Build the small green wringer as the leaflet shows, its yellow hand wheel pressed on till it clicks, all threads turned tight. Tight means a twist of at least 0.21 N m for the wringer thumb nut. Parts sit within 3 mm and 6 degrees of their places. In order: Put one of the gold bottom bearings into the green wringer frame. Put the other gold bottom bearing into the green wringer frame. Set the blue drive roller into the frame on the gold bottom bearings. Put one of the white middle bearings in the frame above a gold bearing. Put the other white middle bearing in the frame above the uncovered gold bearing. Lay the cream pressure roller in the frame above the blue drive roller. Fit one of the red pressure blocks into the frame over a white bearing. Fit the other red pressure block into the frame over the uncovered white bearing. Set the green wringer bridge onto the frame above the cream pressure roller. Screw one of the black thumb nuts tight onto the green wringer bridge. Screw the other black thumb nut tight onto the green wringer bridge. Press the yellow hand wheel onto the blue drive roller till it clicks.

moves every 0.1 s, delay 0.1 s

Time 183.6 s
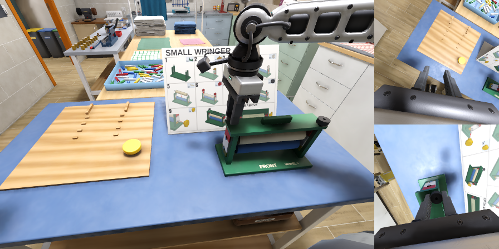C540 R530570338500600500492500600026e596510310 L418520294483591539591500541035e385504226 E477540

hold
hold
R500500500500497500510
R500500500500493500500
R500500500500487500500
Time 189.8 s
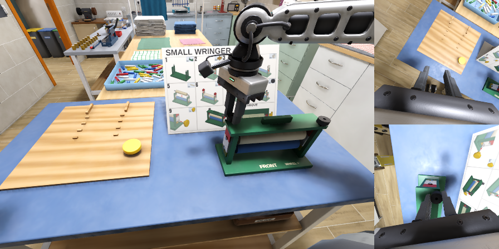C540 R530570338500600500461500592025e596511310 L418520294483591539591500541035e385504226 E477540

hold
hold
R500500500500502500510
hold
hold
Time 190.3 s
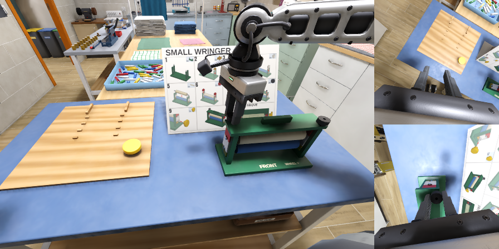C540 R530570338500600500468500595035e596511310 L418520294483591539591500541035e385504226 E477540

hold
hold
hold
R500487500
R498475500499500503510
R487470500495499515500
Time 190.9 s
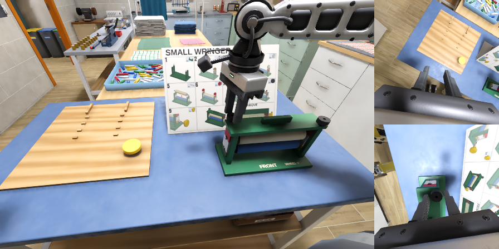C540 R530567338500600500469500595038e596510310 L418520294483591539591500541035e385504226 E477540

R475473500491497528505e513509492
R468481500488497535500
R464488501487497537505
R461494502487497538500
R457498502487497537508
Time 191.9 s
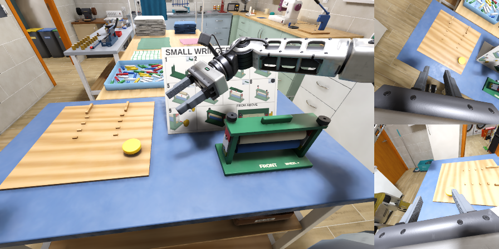C540 R487561340419544462458500591077e592527317 L418520294483591539591500541035e385504226 E477540

R447540504509495482500
R452544503512496476500
R459545502513496475500
R471539500510497482500
R482528498505498491500
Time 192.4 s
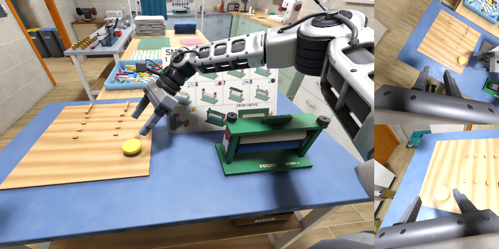C540 R462582341441573466450501587076e559521328 L418520294483591539591500541035e385504226 E477540

R493516498502499497500
R498506499
hold
hold
R496511499
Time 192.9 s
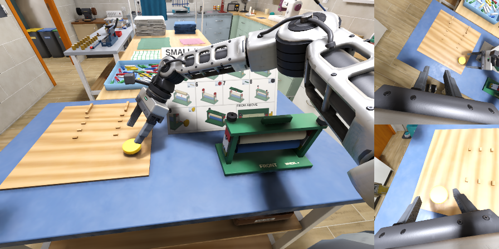C540 R459587341444576467449500586076e551522329 L418520294483591539591500541035e385504226 E477540

R492522498
R491527496500500499500
R492525496
R494521496
R495516497
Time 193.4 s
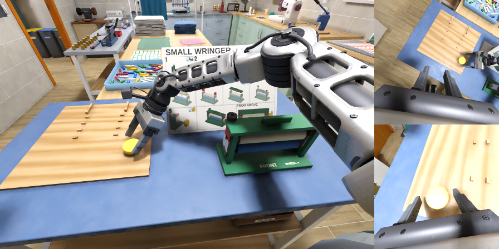C540 R455599339445577467449501586076e546528329 L418520294483591539591500541035e385504226 E477540

R497508499
hold
R500500500
R500500500500500500468
hold
hold
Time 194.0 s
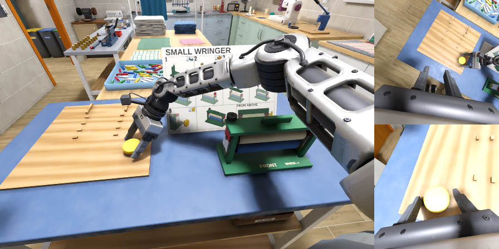C540 R454602338445577467449500586068e545530329 L418520294483591539591500541035e385504226 E477540

hold
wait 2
R501488501501499500500
R502475505501498499500
R508463517503492497500
R516458527505486493500
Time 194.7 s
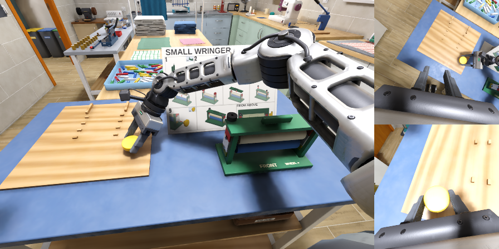C540 R454597339446577467448500586057e545527329 L418520294483591539591500541035e385504226 E477540

R528457531507481491500
R539459529508477490500
R549464526510476491500
R555469522511475491500
R560475519512474491500
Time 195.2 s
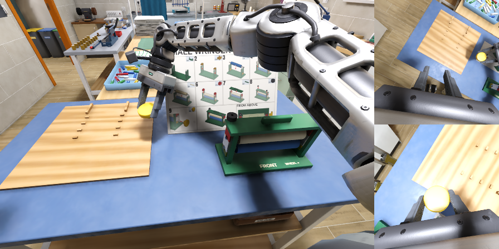C540 R471575354470588464422499562057e541518327 L418520294483591539591500541035e385504226 E477540

R562478516513474492500e526477494
R565482514514474494500e537476492
R566485513514474495500
R565488511514474496500
R564490509515474498500
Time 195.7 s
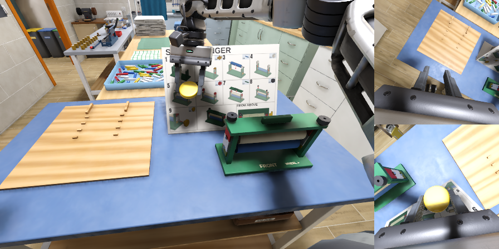C540 R504564363495598480402499519057e558507324 L418520294483591539591500541035e385504226 E477540

R564493507515474500500
R565495505514475501500e564512478
R564496504514475503500
R563498502514474504500
R561500500514473505500
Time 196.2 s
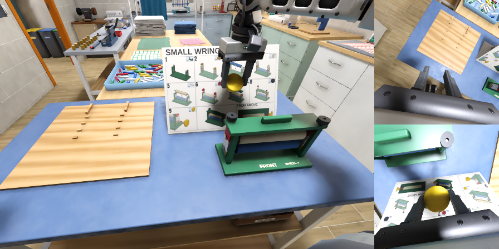C540 R538560368497600506404499472057e590509313 L418520294483591539591500541035e385504226 E477540

R561503498514473506500
R561506496513473508500
R560508494512473510500
R558511491511472511500
R556515488510471512500
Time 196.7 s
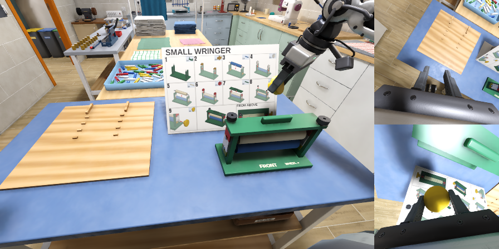C540 R570562367475594524429500429057e616531292 L418520294483591539591500541035e385504226 E477540

R553519484509471513500e508533476
R551524480508470514500e504523484
R543531476506469516500
R536537471504469516500e500496500
R522542468503472515500e500487504
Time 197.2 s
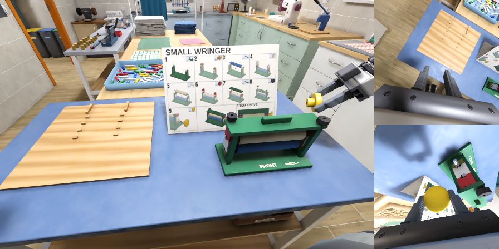C540 R598574358440579514476499403057e621546280 L418520294483591539591500541035e385504226 E477540

R509544467502477513500e500485508
R500537474501484509500e499489508
R495525483501490505500e499493505
R495513491500495502500
hold
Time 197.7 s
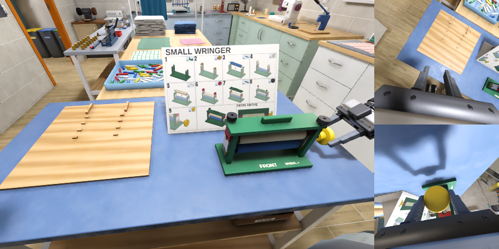C540 R604593344424565491512500401057e621540283 L418520294483591539591500541035e385504226 E477540

hold
R500500500
hold
R497500500
R495499500
R494499500
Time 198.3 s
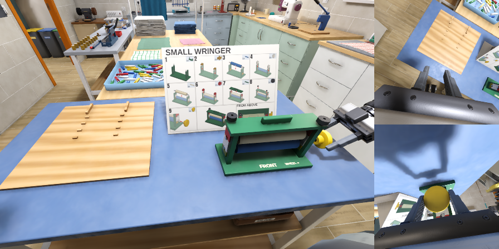C540 R602595343424564490513500401057e621540283 L418520294483591539591500541035e385504226 E477540

R495499500
R495499500
R495499499e502496498
R495500499
R494500499
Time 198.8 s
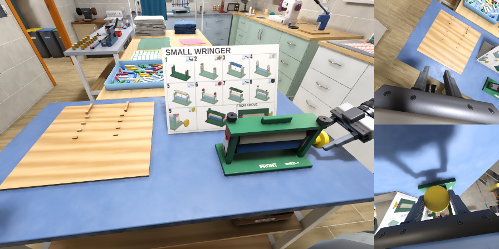C540 R600594343424564490513500401057e621540282 L418520294483591539591500541035e385504226 E477540

R494499500
R495500499
R495500499
R495499499
R495499500
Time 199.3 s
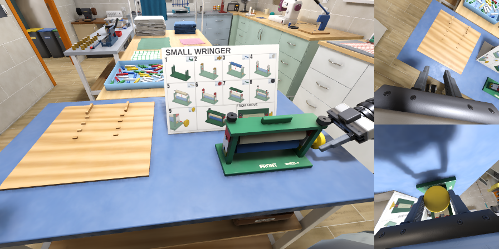C540 R597594342424564490513500401057e622540280 L418520294483591539591500541035e385504226 E477540

R494499500
R495499499
hold
R499499500
hold
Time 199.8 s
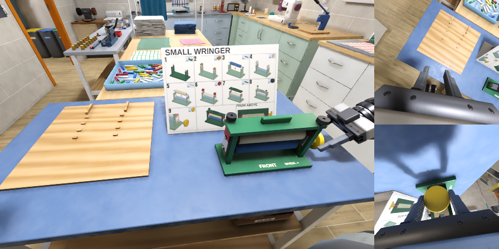C540 R596594342424564490513500401057e622540279 L418520294483591539591500541035e384504226 E477540

hold
R499500500
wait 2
R496500500
R494502500
R492503499
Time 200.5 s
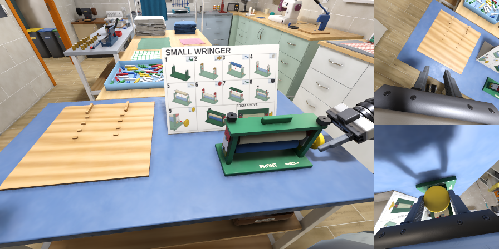C540 R596595342424564490513500401057e622540280 L418520294483591539591500541035e384504226 E477540

R491504499
R492504499
R492504499
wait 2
R495503499
R498502500
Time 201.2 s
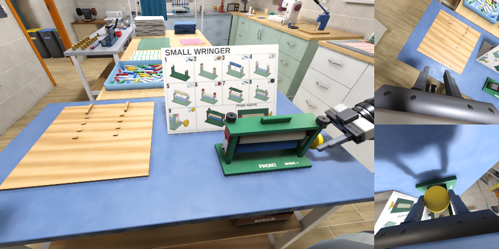C540 R595595342424564491513501401057e622540280 L418520294483591539591500541035e384504226 E477540

R502501500
R505500500
R507499500
R508499500
R506499500 L501500500
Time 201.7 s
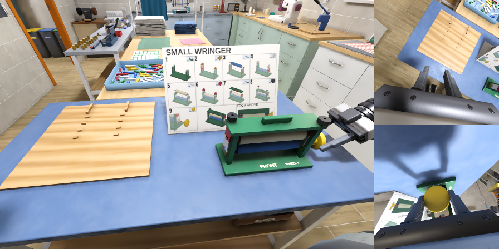C540 R598594342424564490513500401057e622539280 L418520294483591539591500541035e385504226 E477540

hold
hold
hold
R502500499
R498500499 L500500500
hold
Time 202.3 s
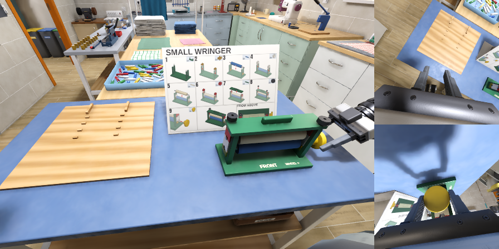C540 R598594342424564490513500401057e622539281 L418520294483591539591500541035e385504226 E477540

R499499500
hold
hold
R498499500
hold
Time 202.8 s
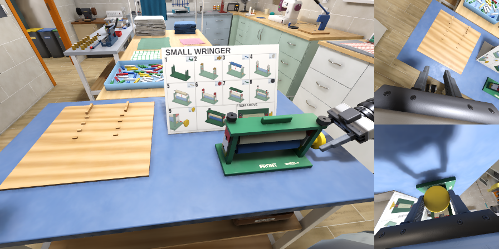C540 R597594342424564490513500401057e622539280 L418520294483591539591500541035e385504226 E477540

R498500500
R499500500500500500514
hold
hold
hold
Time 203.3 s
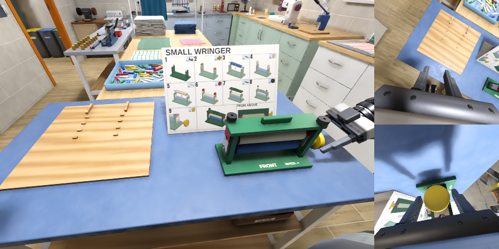C540 R596594342424564490513500401071e622539280 L418520294483591539591500541035e385504226 E477540

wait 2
R509494500
R518485502500500500509
R520471503
R517460502500500500506
R514451501
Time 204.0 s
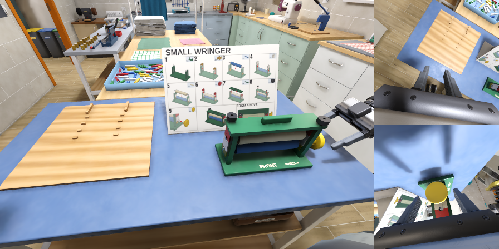C540 R602588343424564490513500401080e621539281 L418520294483591539591500541035e384504226 E477540

R511450501500500500505
R508463501
R506478500
R505486500
R504490501e498493505 Le500500500
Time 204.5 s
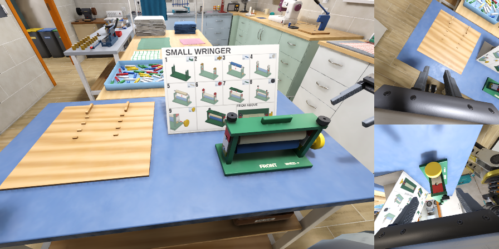C540 R608567344424565490513500401091e621537283 L418520294483591539591500541035e385504226 E477540

R501495501
hold
hold
hold
hold
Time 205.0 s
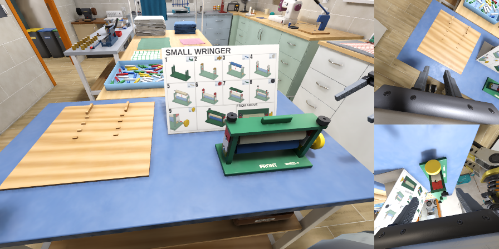C540 R609564344424564490513500401091e621535284 L418520294483591539591500541035e385504226 E477540

hold
hold
hold
hold
hold
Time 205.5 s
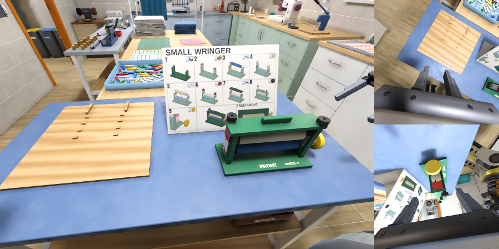C540 R609564344424564490513500401091e621536284 L418520294483591539591500541035e385504226 E477540

done
